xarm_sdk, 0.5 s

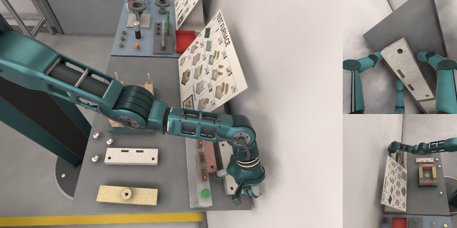R 701 205 22, 10 7 -99, -91 41 -6, 86, tips 0 -51 153, 45 26 152, -44 26 153. Base. Camera 564 -36 605, -26 47 -85, 83 56 5
arm.set_servo_cartesian([701.0, 204.5, 21.6, -176.3, 6.0, -113.9])
arm.set_gripper_position(495)
arm.move_thumb(0.0, -51.0, 152.6)
arm.move_index(44.8, 25.9, 152.3)
arm.move_middle(-44.4, 25.6, 152.6)
base.move(0.0, 0.0, 0.0)

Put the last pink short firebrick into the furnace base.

arm.set_servo_cartesian([700.7, 204.2, 20.1, -176.2, 6.1, -113.9])
arm.set_gripper_position(422)
arm.move_thumb(0.0, -43.4, 152.6)
arm.move_index(40.5, 22.7, 152.3)
arm.move_middle(-38.9, 21.8, 152.6)
base.move(0.2, 0.0, 0.0)
